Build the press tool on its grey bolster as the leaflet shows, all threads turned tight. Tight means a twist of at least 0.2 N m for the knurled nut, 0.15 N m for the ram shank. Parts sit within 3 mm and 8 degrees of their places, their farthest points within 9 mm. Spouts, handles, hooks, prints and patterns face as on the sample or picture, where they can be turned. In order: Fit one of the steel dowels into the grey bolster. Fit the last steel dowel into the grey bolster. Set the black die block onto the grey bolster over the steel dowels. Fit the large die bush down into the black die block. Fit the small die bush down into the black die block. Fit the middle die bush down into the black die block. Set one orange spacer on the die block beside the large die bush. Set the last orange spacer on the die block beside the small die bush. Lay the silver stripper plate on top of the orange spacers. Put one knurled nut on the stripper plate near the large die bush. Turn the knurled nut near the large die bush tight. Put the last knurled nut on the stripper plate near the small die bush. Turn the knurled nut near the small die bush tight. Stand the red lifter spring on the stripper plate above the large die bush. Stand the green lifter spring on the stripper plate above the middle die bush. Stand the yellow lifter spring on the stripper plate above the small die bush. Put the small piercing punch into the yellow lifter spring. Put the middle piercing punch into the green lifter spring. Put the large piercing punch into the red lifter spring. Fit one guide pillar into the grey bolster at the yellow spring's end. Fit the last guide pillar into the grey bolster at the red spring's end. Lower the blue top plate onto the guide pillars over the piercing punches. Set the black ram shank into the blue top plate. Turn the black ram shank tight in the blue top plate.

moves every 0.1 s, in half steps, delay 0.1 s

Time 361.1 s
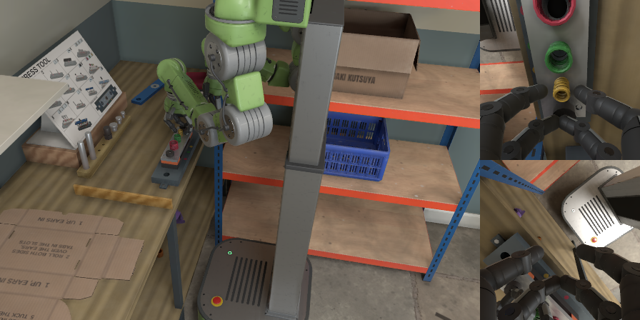C539 R482713581499600500569500428032t518476646i518524646m482506646r482494646e556673581 L452727577507598518404501527026t518521647i518479647m482494646r482505646e488675501

L502468499
L500472500
L500482500
hold
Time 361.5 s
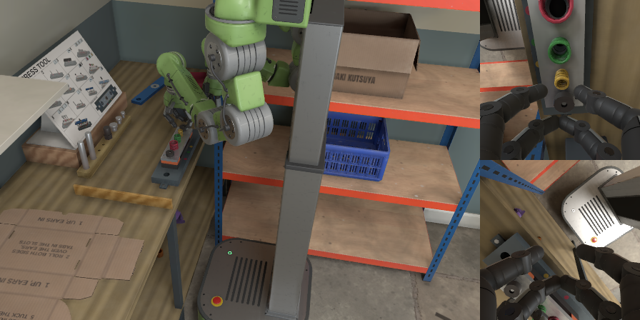C539 R482713581499600500569500428032t518476646i518524646m482506646r482494646e556673581 L452721578506598518404501527026t518521647i518479647m482494646r482505646e488673502

L501500497
hold
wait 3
R490500503500510500500t500503500i500496500m500515501r500485501 L506496486502500504500
R478500506500524500500m500516501r500484501 L513492467506500508500
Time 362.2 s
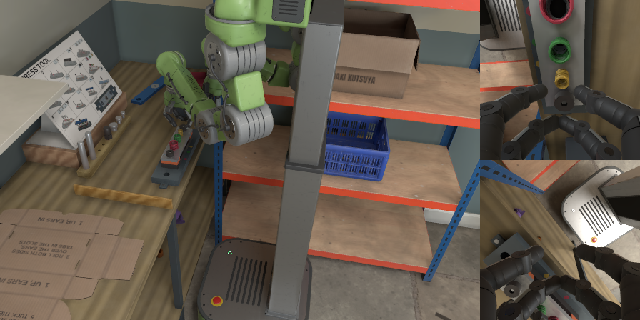C539 R481713582500600500567500426031t518477646i518524646m482507645r482493645e555673581 L452720577506598518404500527026t518521647i518479647m482494646r482505646e489673501

R462502510501540502500 L524488444512498514500
R448508512501554502500m500507501r500493501 L534486423516498519500
R438510515502564504500m500502500 L540484409518498522500
R435512516502568504500 L543482406520498522500e578508368
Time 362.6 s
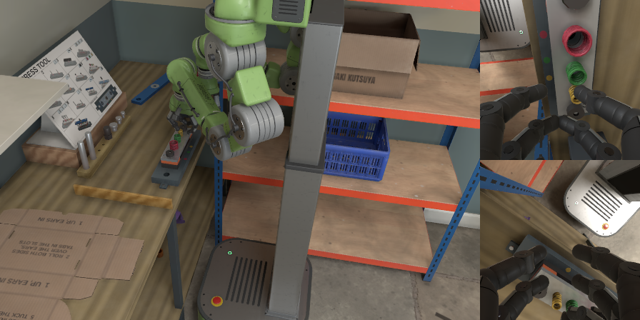C539 R471715585499600500536501407026t518479646i518521646m482521647r482479647e545675579 L458717562492595529404485525026t518521647i518479647m482494646r482505646e501676480

R434514519502568504500e464508500 L540482409520498522500e573512373
R435514521500568504500 L537484417517498521500
R435512521500568504500 L527488438512498516500
R435512521500570504500 L518492460507498510500
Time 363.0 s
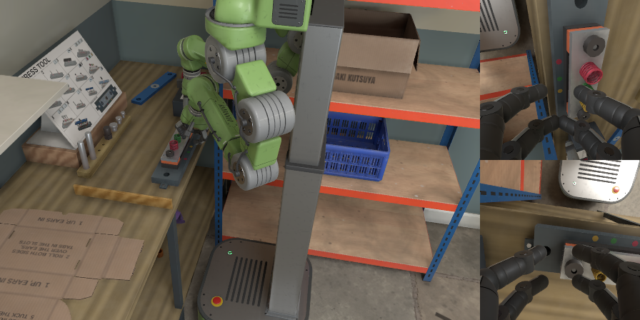C539 R458718589498600501492501400026t518479646i518521646m482521646r482479647e535675579 L465714546479589540407469521026t518521647i518479647m482494646r482505646e513676460

R434514524498570505500 L508498480
R435514525498570505500 L504500494
R435514525496570506500 L500500500500500500500
R436514525496568506500
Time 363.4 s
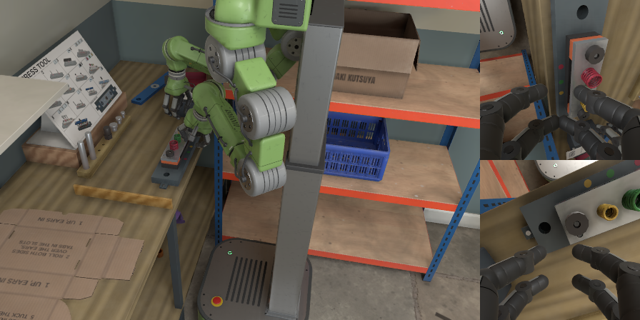C539 R443721594496600502438499422026t518479646i518521646m482521646r482479647e519675581 L466713543476588542408466520026t518521647i518479647m482494646r482505646e517674451

R439512525495568504500
R440510527495568504500
R440510527494568505500
R441510529494568505500
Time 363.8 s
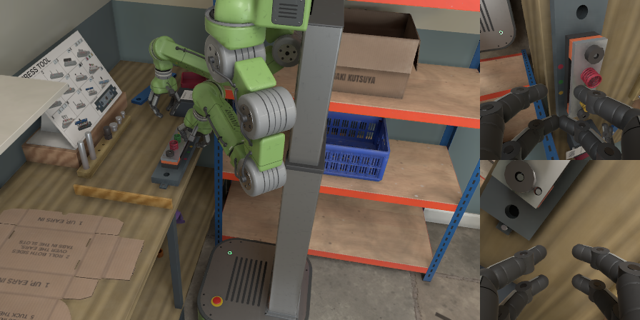C539 R431724599494600501410495456026t518479646i518521646m482521646r482479647e510674583 L466713543476588542408466520026t518521647i518479647m482494646r482505646e517674451

R441512529493568504500
R440512532493570504500
R440510532491570504500
R440510532491568504500
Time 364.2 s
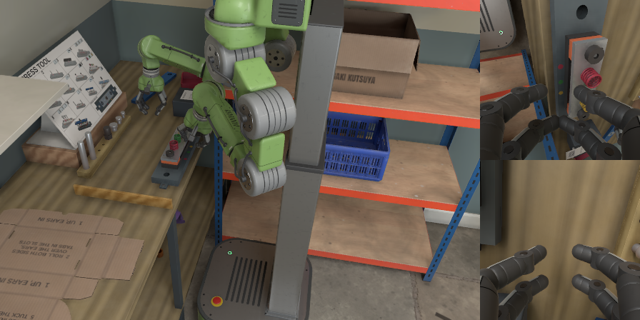C539 R418726606492600499400492506026t518479646i518521646m482521646r482479647e498672586 L466713543476588542408466520026t518521647i518479647m482494646r482505646e517674451

R442510533490568503500
R443510530490566503500
R443510530490566503500
R442510533490568503500
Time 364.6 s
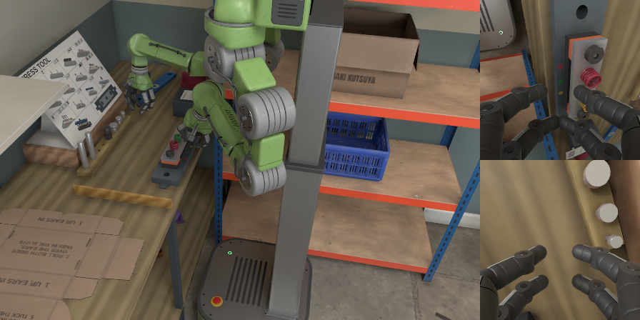C539 R405729612490599496416494554026t518479646i518521646m482521646r482479647e486669591 L466713543476588542408466520026t518521647i518479647m482494646r482505646e517674451

R444512532490566503500
R449512527492560502500
R463514520494544501500
R479514512496526502500
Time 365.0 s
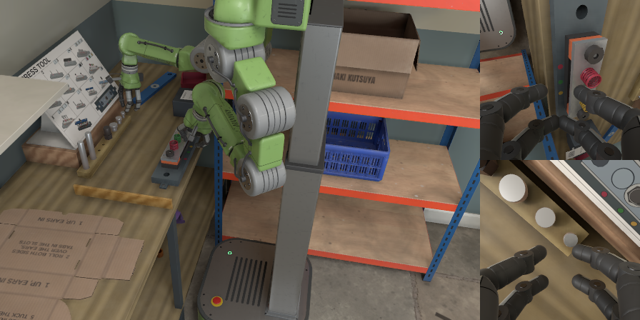C539 R392732619488599494451500587026t518479646i518521646m482521646r482479647e473664597 L466713543476588541408466520026t518521647i518479647m482494646r482505646e517674451

R491510504498512501500
hold
R502498499501500502500
hold
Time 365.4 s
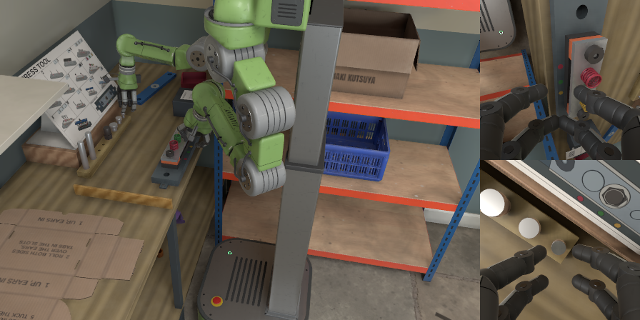C539 R391733620487599494456500590026t518479646i518521646m482521646r482479647e471664598 L466713543476588542408466520026t518521647i518479647m482494646r482505646e517674451

hold
hold
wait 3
R502496499 L503502501
hold
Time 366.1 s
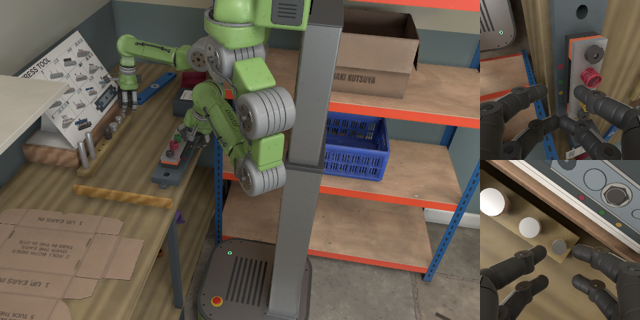C539 R391733620487599494456500590026t518479646i518521646m482521646r482479647e472664598 L466713543476588542408466520026t518521647i518479647m482494646r482505646e517674451

hold
hold
R502512499
R502524499
R502526499
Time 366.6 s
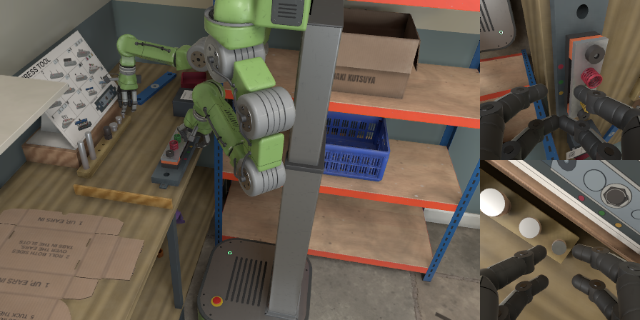C539 R391734620487599494456500590026t518479646i518521646m482521646r482479647e472664598 L466713543476588542408466520026t518521647i518479647m482494646r482505646e517674451

R502520499
R502512499
hold
hold
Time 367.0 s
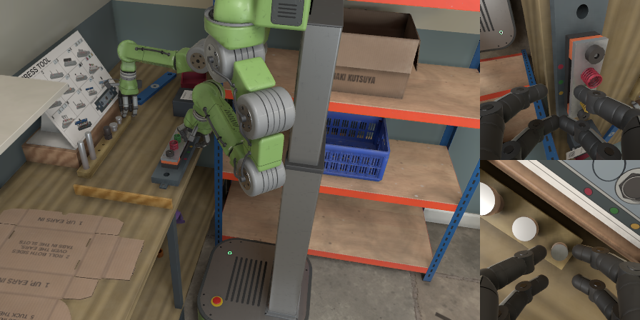C539 R391739620487599494456500590026t518479646i518521646m482521646r482479647e471666598 L466713543476588542408466520026t518521647i518479647m482494646r482505646e517674451

hold
R502500499t500504500i500496500m500495500r500506499
hold
Rt500504500r500505500
Rt500504500i500496500m500495500r500504500
Rt500504500i500496500m500495500r500504500
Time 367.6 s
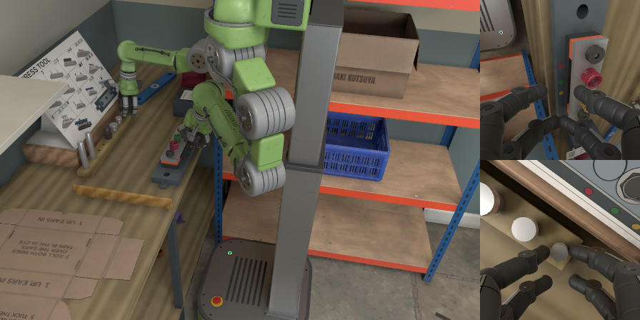C539 R391739620487599494456500590018t518483646i518517646m482516646r482484646e471666598 L466713543476588542408466520026t518521647i518479647m482494646r482505646e517674451

Rt500505500m500495500r500505500
Rt500499500i500501500m500495500r500505500
Rm500495500r500504500
Rm500495500r500505500
